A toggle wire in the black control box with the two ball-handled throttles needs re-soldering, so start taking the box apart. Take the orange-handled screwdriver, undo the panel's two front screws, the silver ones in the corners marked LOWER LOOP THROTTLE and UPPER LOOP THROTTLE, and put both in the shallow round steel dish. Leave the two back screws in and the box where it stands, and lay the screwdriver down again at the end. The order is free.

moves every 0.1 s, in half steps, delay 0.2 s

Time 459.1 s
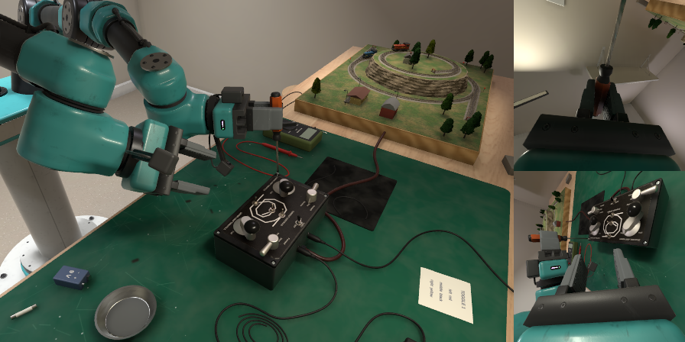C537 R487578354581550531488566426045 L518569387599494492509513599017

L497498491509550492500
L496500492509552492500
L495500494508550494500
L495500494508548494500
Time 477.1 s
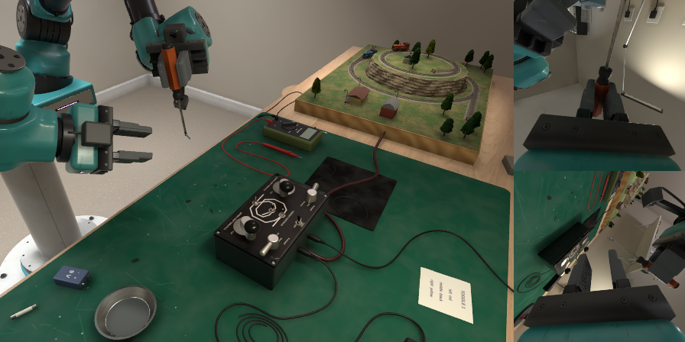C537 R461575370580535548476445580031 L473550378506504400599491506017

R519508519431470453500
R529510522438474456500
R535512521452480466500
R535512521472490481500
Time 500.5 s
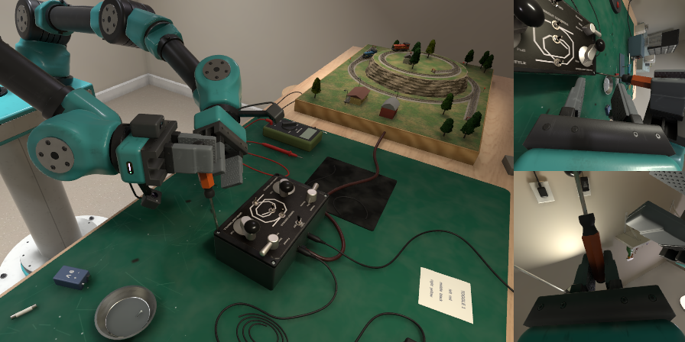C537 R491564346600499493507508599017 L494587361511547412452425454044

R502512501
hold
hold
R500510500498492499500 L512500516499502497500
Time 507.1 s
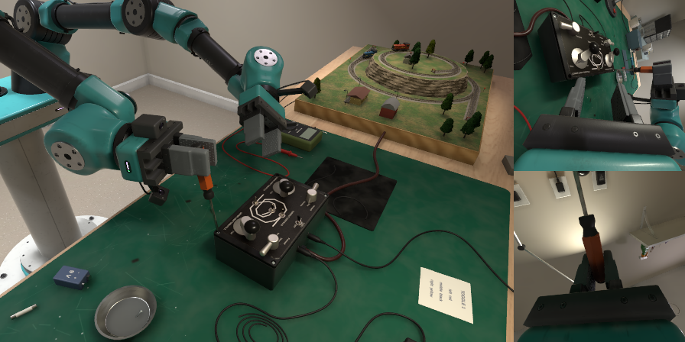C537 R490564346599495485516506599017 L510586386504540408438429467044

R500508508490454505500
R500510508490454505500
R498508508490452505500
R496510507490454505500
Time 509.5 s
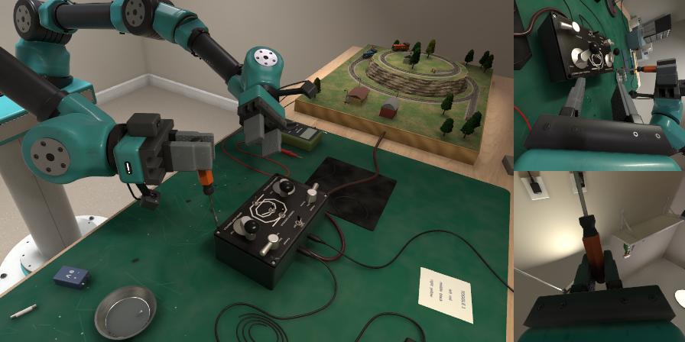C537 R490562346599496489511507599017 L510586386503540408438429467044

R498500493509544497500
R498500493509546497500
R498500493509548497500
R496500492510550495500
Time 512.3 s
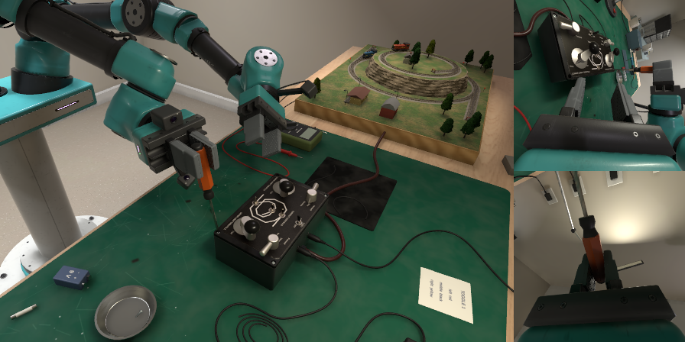C537 R489564343576494436564495577017 L510586386503540408438429467044

R504510508491452508500
R504510508489452507500
R501510509489452507500
R501510509489454507500
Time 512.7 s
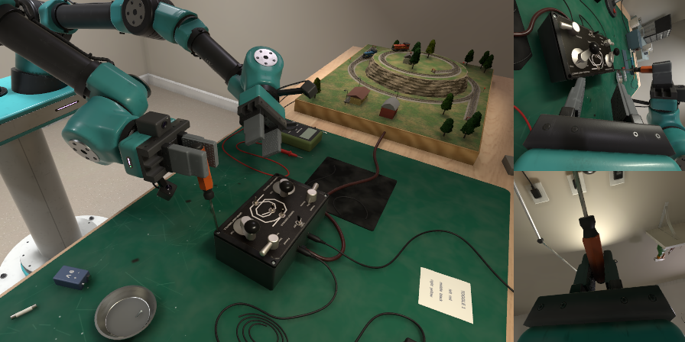C537 R490564345595494468532503595017 L510586386504540408438429467044

R501510509491454508500
R500510508492454506500
R500510508490454505500
R500510508490454505500
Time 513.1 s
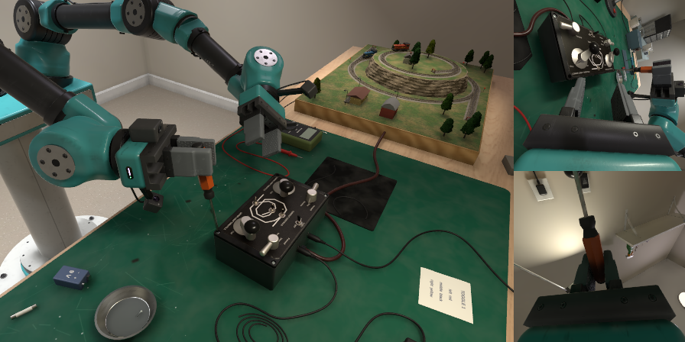C537 R490564346600496502499509600017 L510586386503540408438429467044

R498510508490452505500
R498510508490452505500
R496510505492458504500
R496510505492468504500
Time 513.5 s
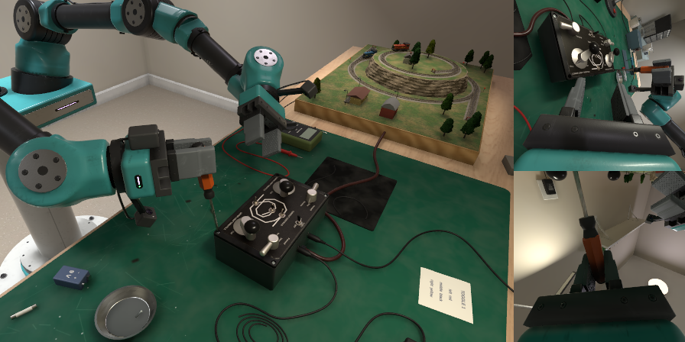C537 R490565348593501536465515592017 L510586386504540408438429467044

R497500503495482503500
R499490502
R501486498500508500500
R503490497505520497500
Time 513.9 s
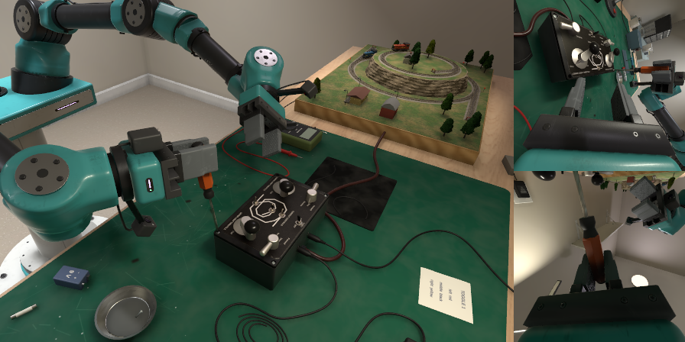C537 R490564349587504549451518586017 L510586386504540408438429467044

R504494495508532496500
R504498495508542496500
R502498492507546498500
R502500492507546498500
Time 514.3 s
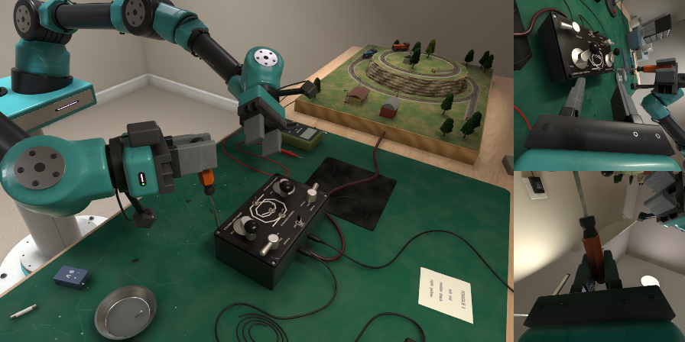C537 R490562348596499529472514595017 L510586386503540408438429467044

R500500492508546496500
R500500494509546497500
R500500494509544499500
R500498494508544496500
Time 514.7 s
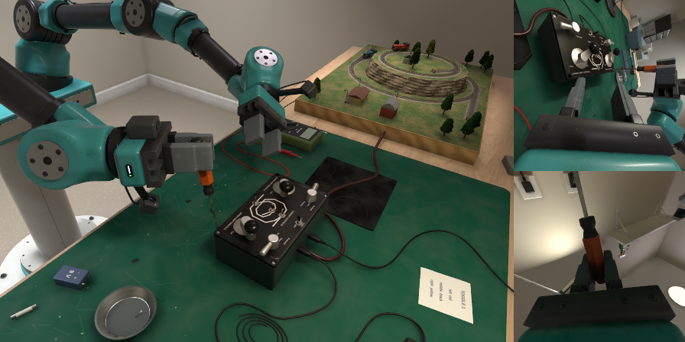C537 R490562346599495491510508599017 L510586386503540408438429467044

R500500494508544496500
R500500494509544497500
R498498493509544497500
R498498493508548496500
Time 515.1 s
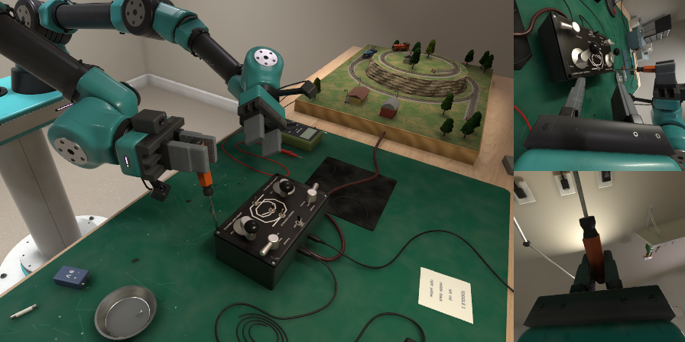C537 R490563344591494459541501591017 L510586386503540408438429467044

R496498492508550494500
R496502492510552495500
R494500492512556495500
R494502494512562495500
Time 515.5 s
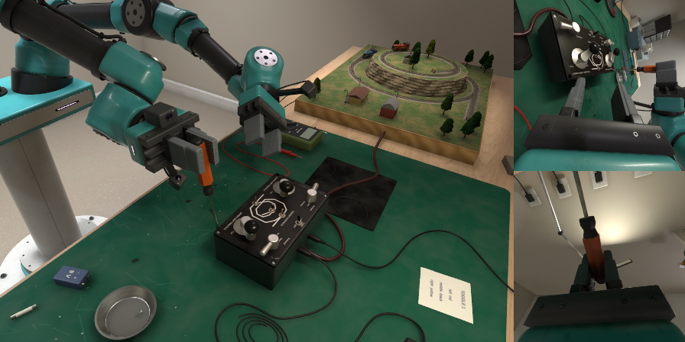C537 R489562343573494432568494573017 L510586386503540408438429467044

R492504493511564493500
R491508495511558493500
R492504500510546495500
R496508501505530497500
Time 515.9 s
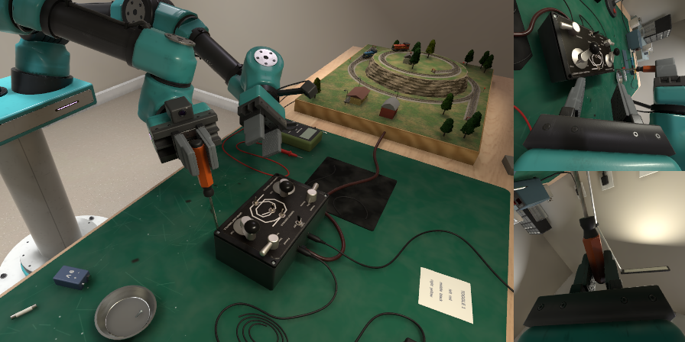C537 R487563341536499407592486536017 L510586386504540408438429467044

R498516499
R501514498
R500510500
R500510500502500501500
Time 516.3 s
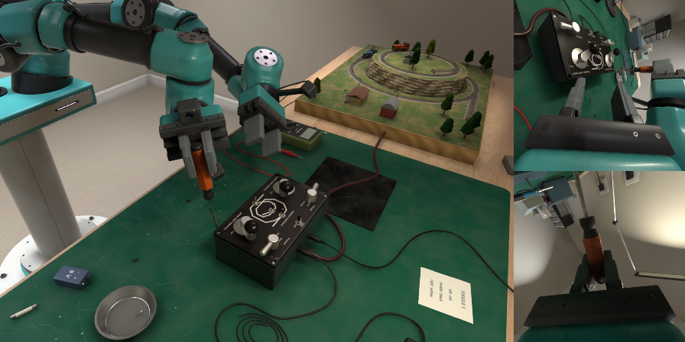C537 R487565342523501403596484523017 L510586386503540408438429467044

hold
hold
R502510501499492502500
R506510502495478503500
R508510502492462504500
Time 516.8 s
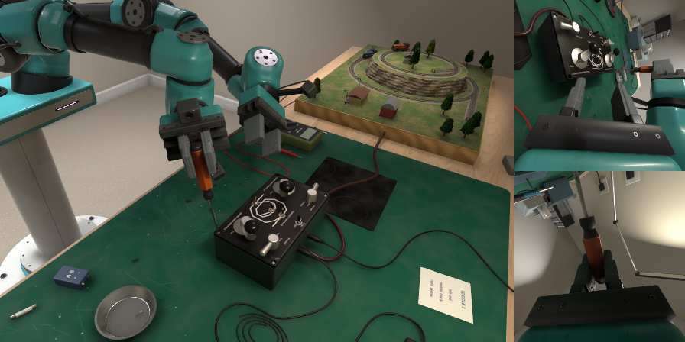C537 R487565342523501403596484523017 L510586386503540408438429467044

R510510503492448506500
R510510503489438507500
R509510505489436507500
R508510507489438509500
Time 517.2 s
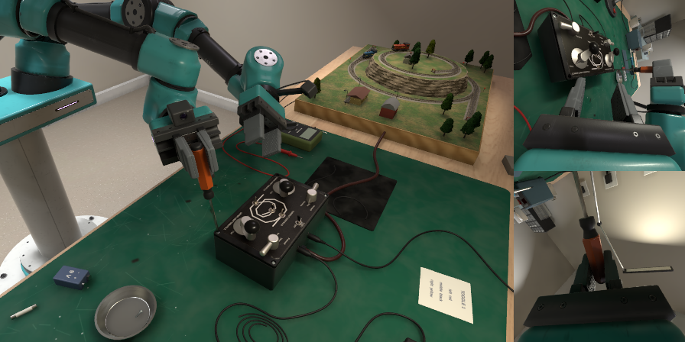C537 R488564342551496414585488552017 L510586386503540408438429467044

R508510507489442509500
R506510508491448508500
R504510508491450508500
R503510509491452508500
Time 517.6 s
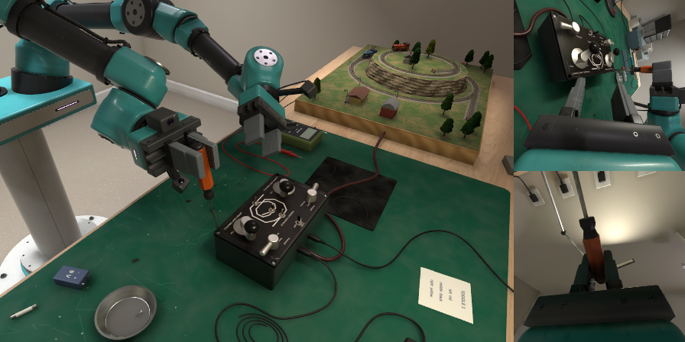C537 R490564344586493449551498586017 L510586386503540408438429467044

R501510509491452508500
R501510509489454507500
R501510509492454506500
R500510508489452507500
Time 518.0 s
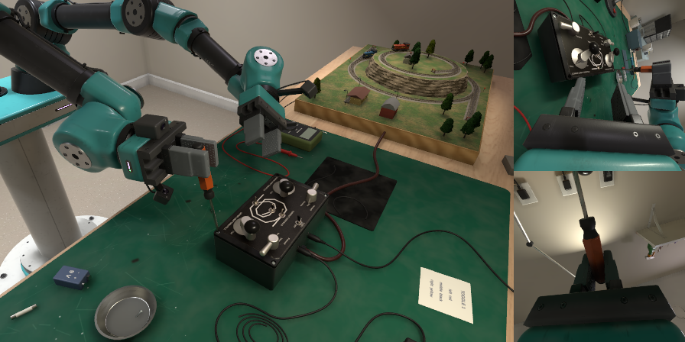C537 R490564345597493477523505597017 L510586386504540408438429467044

R499510510489452507500
R498510508490452505500
R497510510490450505500
R497510510490450505500
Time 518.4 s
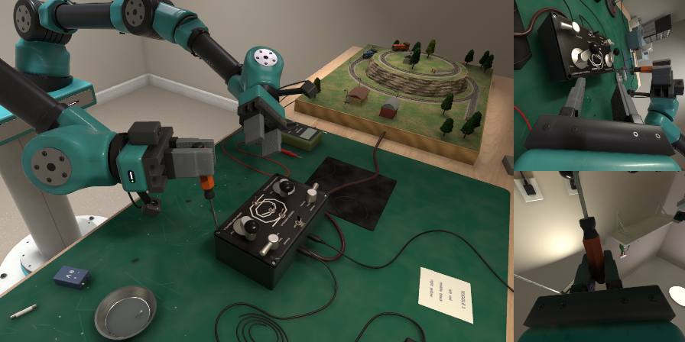C537 R491565347599497516484512598017 L510586386504540408438429467044

R498512508490456505500
R496512505492466504500
R497504503495478503500
R497492503497490503500
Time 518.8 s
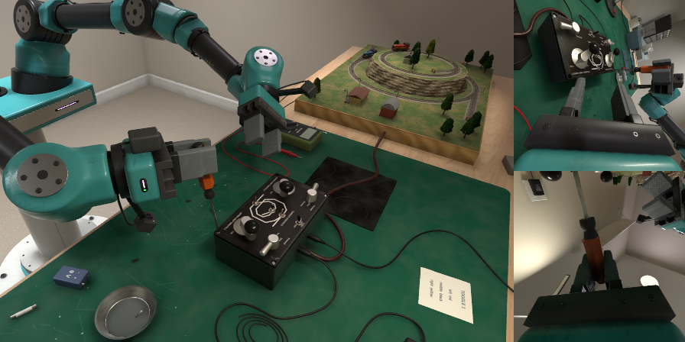C537 R490565349590501543457516589017 L510586386504540408438429467044

R500486500499502502500
R503488499503516499500
R504496495506530495500
R504496495508540496500
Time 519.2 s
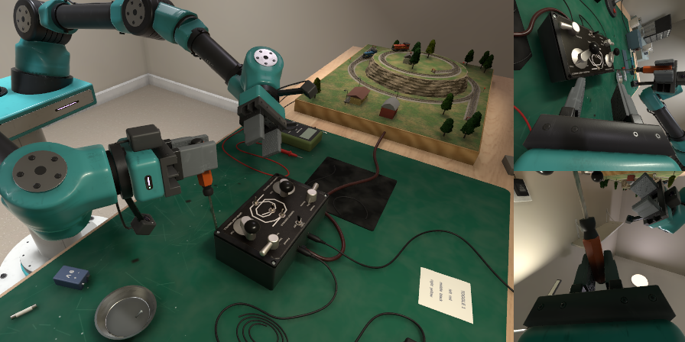C537 R490563349589503546454517587017 L510586386503540408438429467044

R502500492509546497500
R502500494509548499500
R500502492509548499500
R500500492507546498500
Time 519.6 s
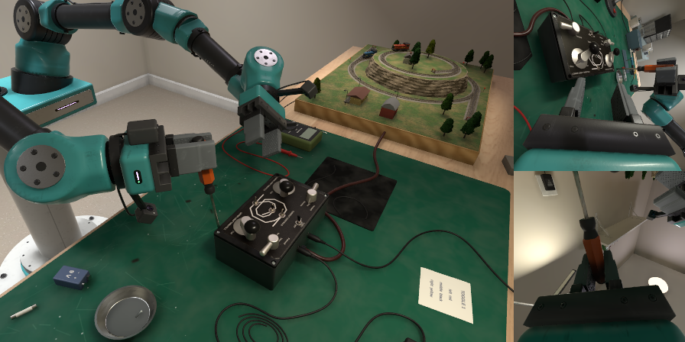C537 R491562347599496514487512598017 L510586386503540408438429467044

R500500494507546498500
R500500494509546497500
R500500494509544497500
R498500493508546496500
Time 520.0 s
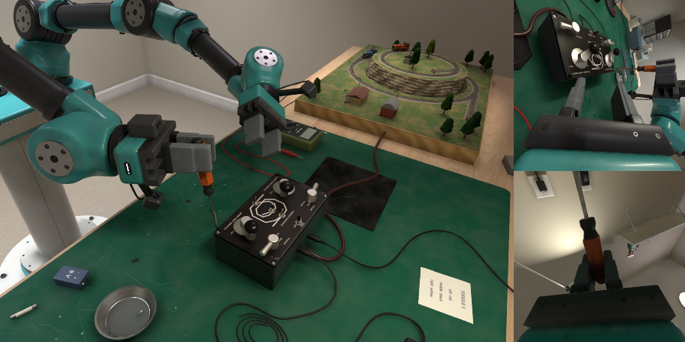C537 R490562345599494484516507598017 L510586386503540408438429467044

R498500493508546496500
R498500493509548497500
R496500492510550495500
R495500494510552495500
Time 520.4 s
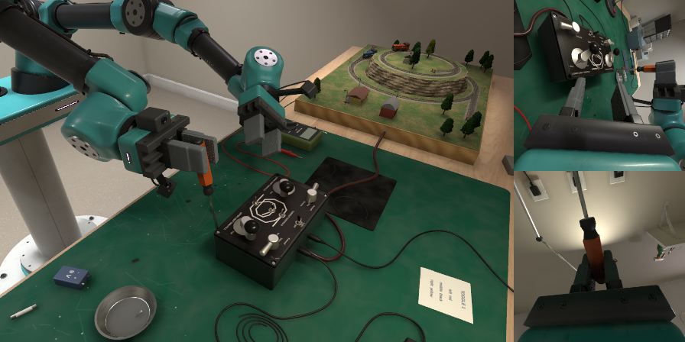C537 R490563344587493452548500588017 L510586386503540408438429467044

R494500492512556495500
R492502493513562493500
R491504495513564493500
R493508496510558495500
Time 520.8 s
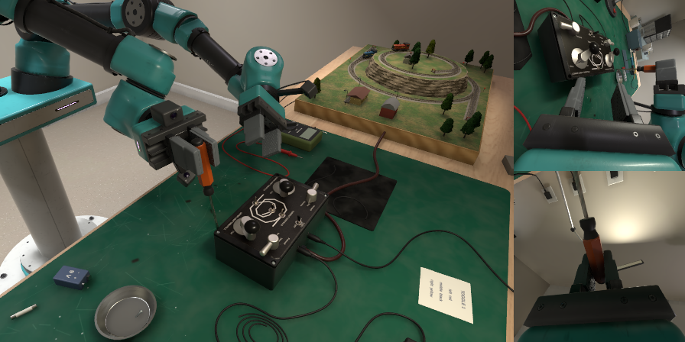C537 R489563342561495421579491561017 L510586386503540408438429467044

R494506498508546496500
R494510500505528497500
R496516501503512499500
R498514499
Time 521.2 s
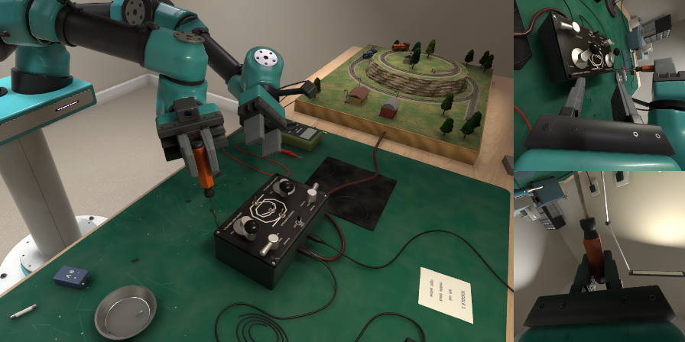C537 R487564341526501403595485526017 L510586386504540408438429467044

R501514498
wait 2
R503506499
R503498499
R501498498
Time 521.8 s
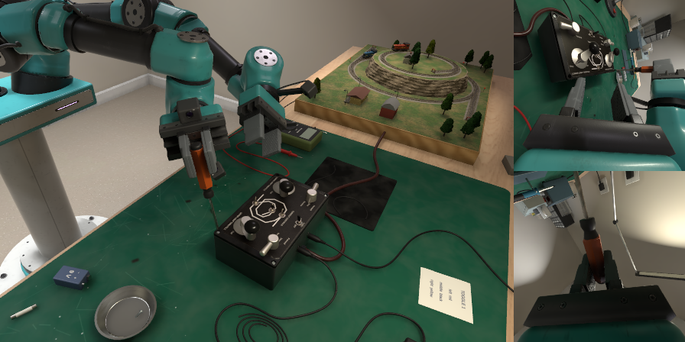C537 R487565342523501403596484522017 L510586386503540408438429467044

hold
R501508498
R501514498
R500512500
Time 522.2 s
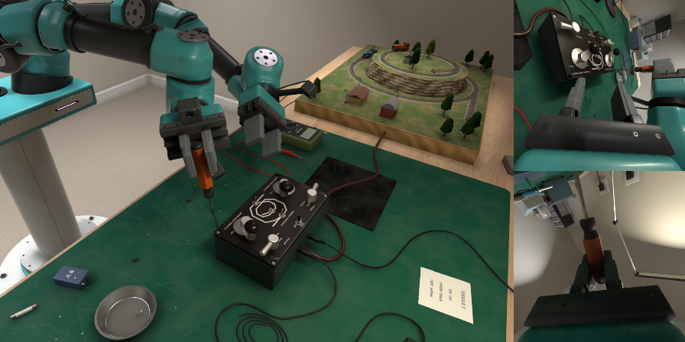C537 R487564341523501403596484523017 L510586386503540408438429467044

hold
hold
R504512501497488501500
R505510504493472502500
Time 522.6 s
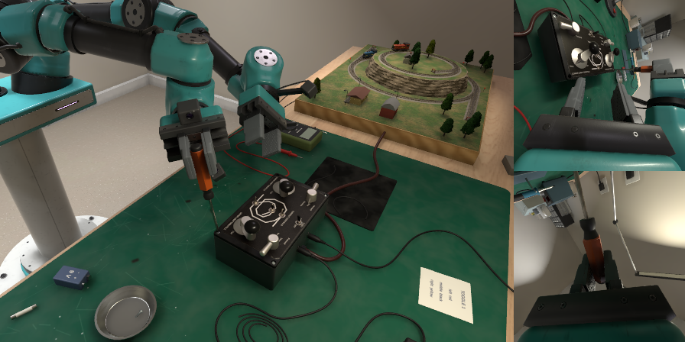C537 R487565341523501403596484523017 L510586386503540408438429467044

R508510502492456506500
R510510503489442507500
R509510505489438507500
R508510507489438509500
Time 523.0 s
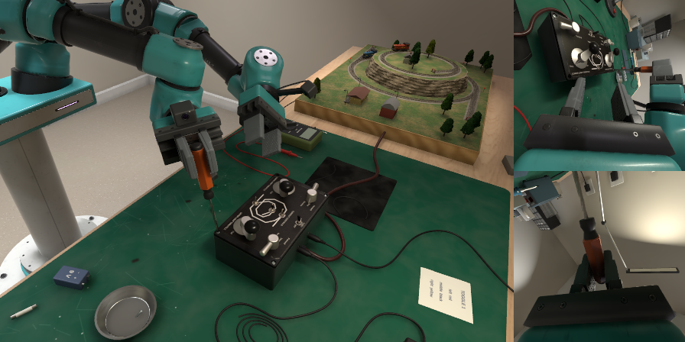C537 R488565342546496411588487546017 L510586386503540408438429467044

R508510507489440509500
R506510506491444508500
R506512508491448508500
R505510510489450507500
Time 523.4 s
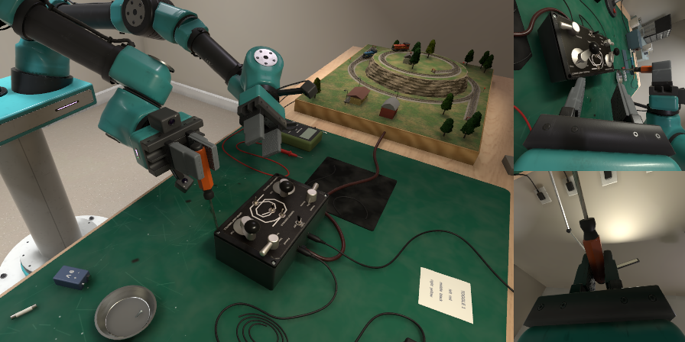C537 R489565343580492441559496580017 L510586386503540408438429467044

R503510509489450507500
R503512509489450507500
R501512509489452507500
R501512509489452507500
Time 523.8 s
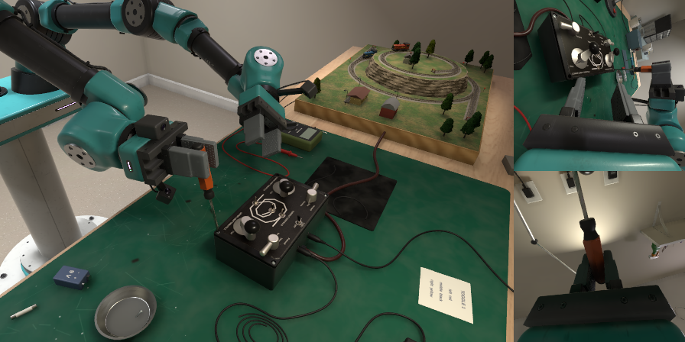C537 R490565345597492478522504597017 L510586386503540408438429467044

R501510509489454507500
R500510508490454505500
R498510508490452505500
R497510510490450505500
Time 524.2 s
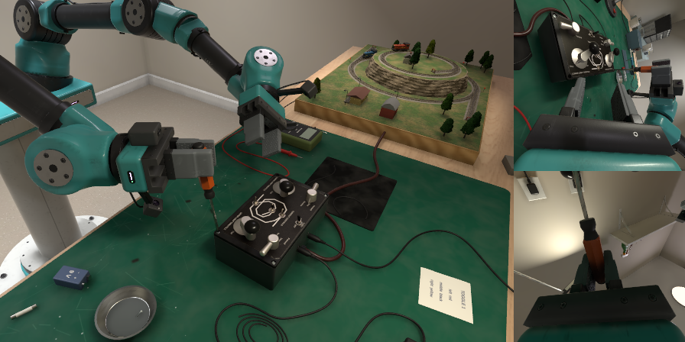C537 R491565347599496512488511599017 L510586386504540408438429467044

R497512510490452505500
R496512505491460503500
R497508503492474504500
R499498504497486503500
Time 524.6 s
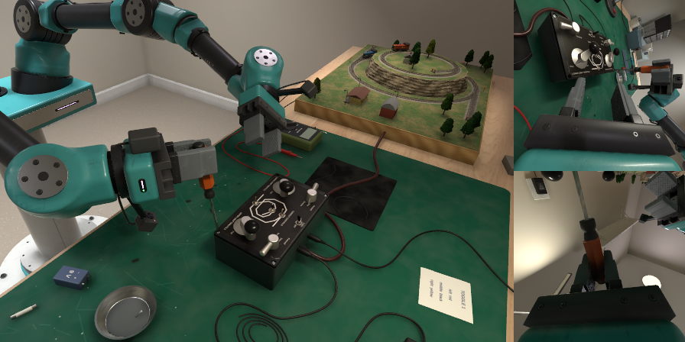C537 R490565348591500542459516590017 L510586386504540408438429467044

R499488502499498502500
R503486499503514499500
R503490497503526497500
R504496495506536495500
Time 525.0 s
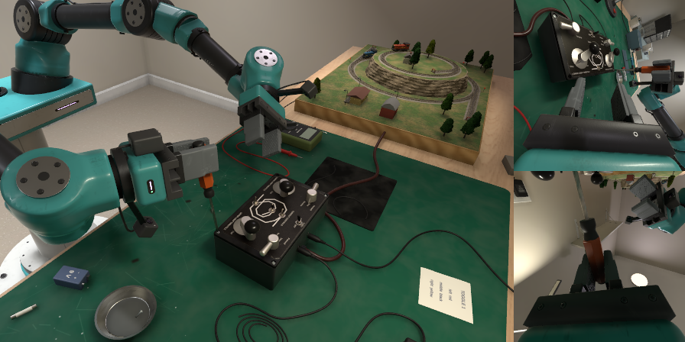C537 R490563349588501547453517587017 L510586386503540408438429467044

R502498492508546496500
R502500492509548497500
R500500492509548499500
R500502492509548499500
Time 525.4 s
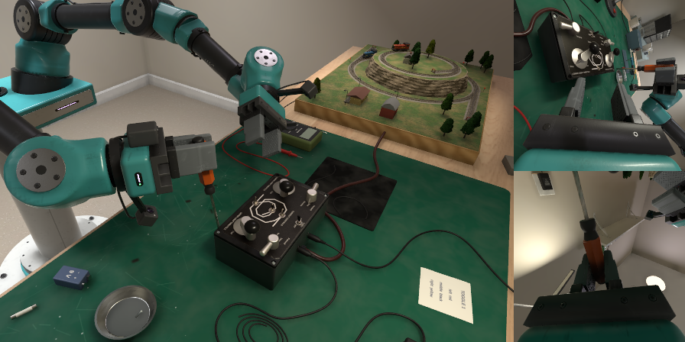C537 R491563347598496521480513597017 L510586386503540408438429467044

R502500494509546497500
R502500494508544496500
R500498494508546496500
R498500493509548497500
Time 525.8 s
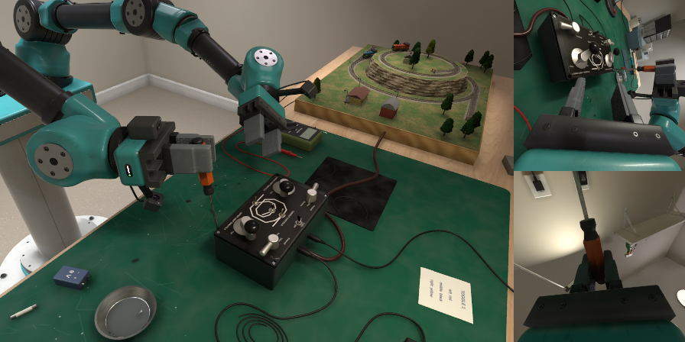C537 R491563345599493486514507599017 L510586386503540408438429467044

R498500493509546497500
R498500493509548497500
R496500492510550495500
R495500494510552495500
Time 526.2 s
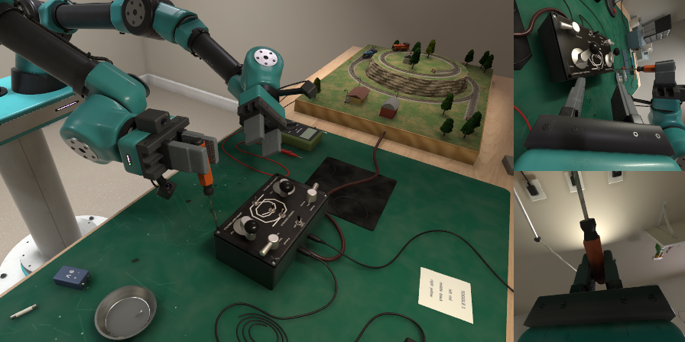C537 R490563344588492453547500588017 L510586386503540408438429467044

R494500492510556495500
R494502492510560495500
R491504495513564493500
R490506497513560493500
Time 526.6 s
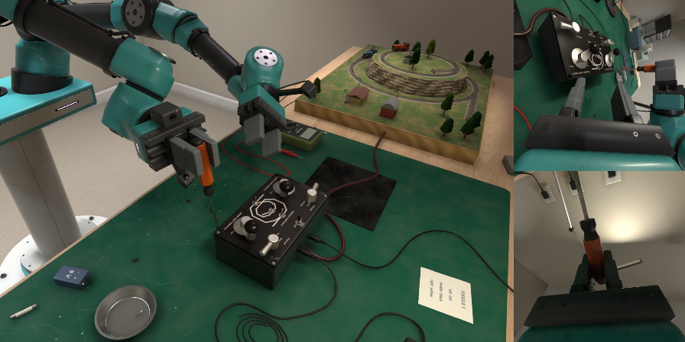C537 R489563342562494422578491563017 L510586386503540408438429467044

R492506498510548495500
R494510498505534497500
R498514499
R500514500
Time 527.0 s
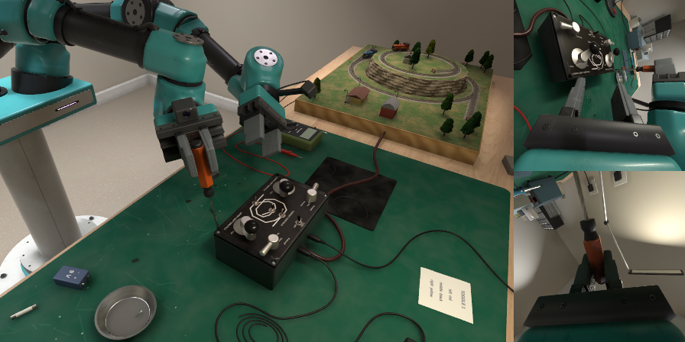C537 R487565341524500403596484524017 L510586386504540408438429467044

R500512500
hold
R501512498502500501500
hold
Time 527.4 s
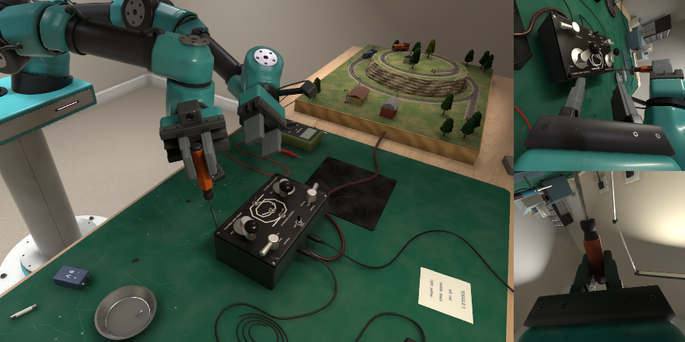C537 R487565341523499403596484523017 L510586386503540408438429467044

hold
R504510501497486503500
R505510504494472505500
R508510502492456504500
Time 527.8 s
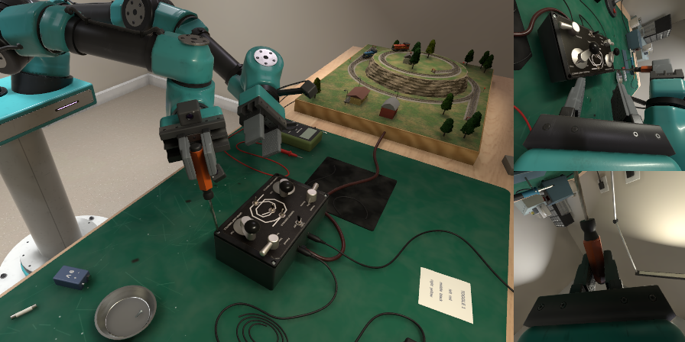C537 R487565341526498404595484526017 L510586386504540408438429467044

R510510503489444507500
R509510505489440507500
R509510505489440509500
R508510507489438509500
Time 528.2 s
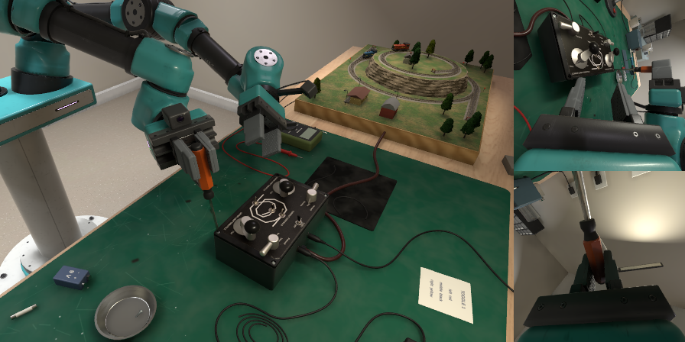C537 R488565342560493420579490560017 L510586386503540408438429467044

R506512508489442509500
R506512508489446509500
R504512508491448508500
R502512507491450508500
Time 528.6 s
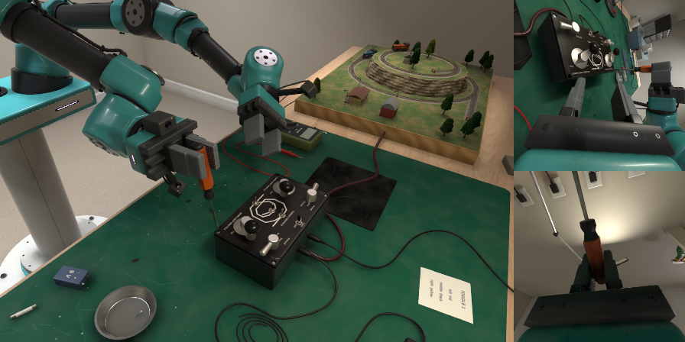C537 R490565344587491452548499588017 L510586386504540408438429467044

R501512509489452507500
R501512509489452507500
R501512509489452507500
R499512510489452507500
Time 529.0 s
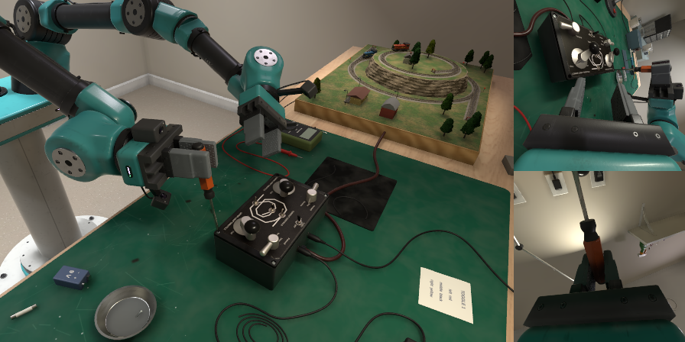C537 R491565345599492487514506599017 L510586386504540408438429467044

R499512510489454507500
R499510510489452507500
R497510510489450507500
R496512507490450505500
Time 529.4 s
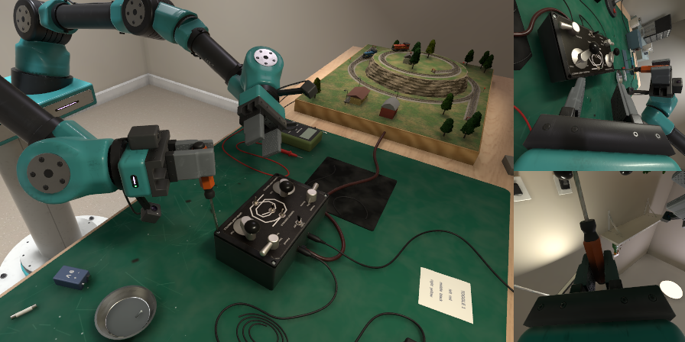C537 R491565347598496521479513597017 L510586386504540408438429467044

R496512505492460504500
R496508505494474505500
R497498503495488503500
R499488502497498501500
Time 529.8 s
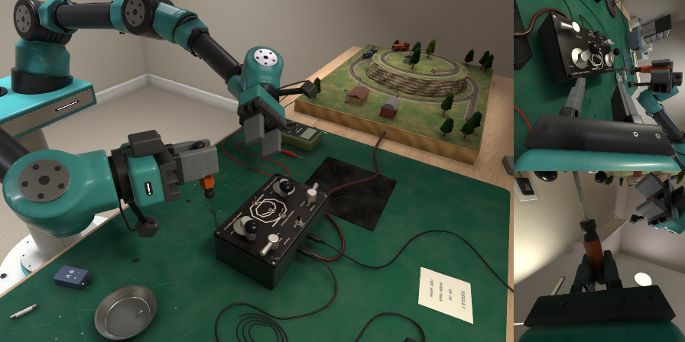C537 R490565349588501548453517586017 L510586386504540408438429467044

R501486498503512499500
R503494497505526497500
R504496495507538498500
R502498492509546497500
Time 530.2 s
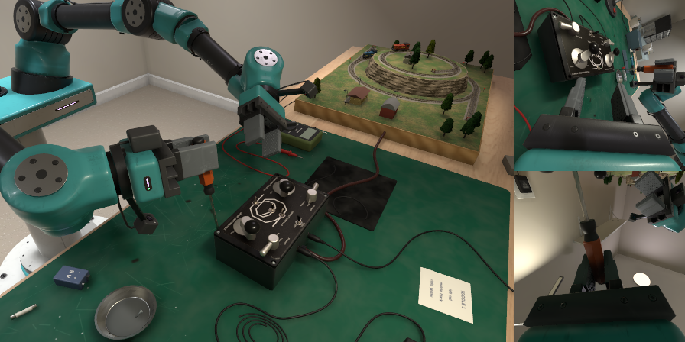C537 R490563348591499541460517590017 L510586386503540408438429467044

R502500492509548497500
R502502492509546499500
R500500494507546498500
R500500494508546496500
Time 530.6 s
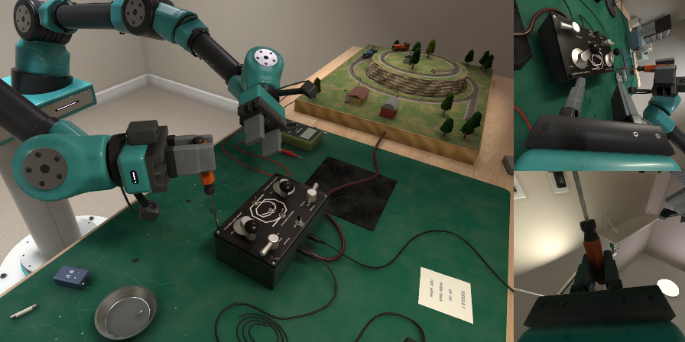C537 R491563346600494508493511599017 L510586386503540408438429467044

R500500494509546497500
R500502492509546497500
R498500493509546497500
R498500493509546497500
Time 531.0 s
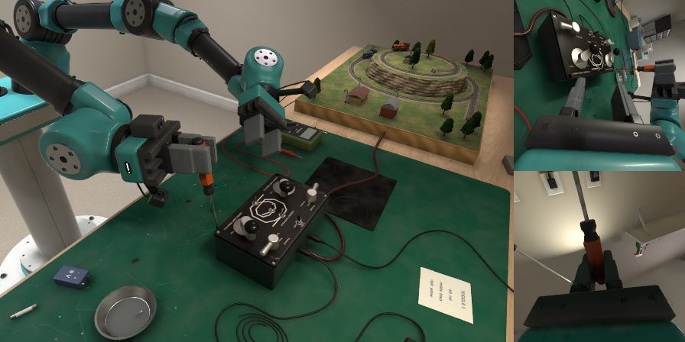C537 R490563345596492474527504596017 L510586386503540408438429467044

R498498493509548497500
R496500492509552497500
R496500492510554495500
R495502494510556495500
